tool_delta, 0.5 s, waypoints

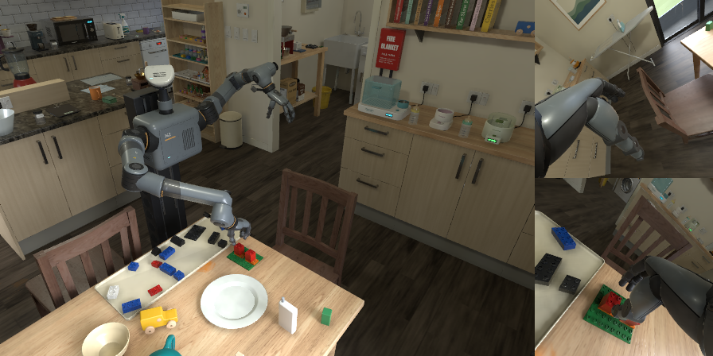R -120 1016 1169, 0 100 1, 63 0 78, 39, tips 17 19 124, 26 74 125, 6 74 124, -13 41 63. L 60 674 1668, 1 100 0, -91 1 42, 96, tips 17 13 122, 29 -106 123, 6 -107 125, -18 -107 121. Base. Camera 1106, 0 52 85, 100 0 0

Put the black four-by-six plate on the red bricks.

R500500490501500501500t500500500i500499500r500500503 L501500501500500501500 B500500500
